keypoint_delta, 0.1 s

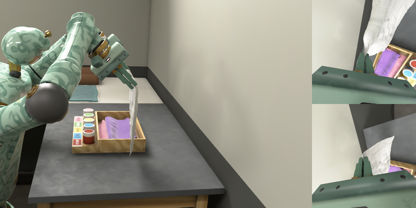R -57 270 1074, 70 70 13, -69 71 -13, 3. L -91 270 1268, 70 70 13, -69 71 -12, 3. Base. Camera 585, 2 29 96, 100 -6 0

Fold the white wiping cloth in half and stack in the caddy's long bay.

R486496534495506499501499500 L487496532493506500500500502 B500500500
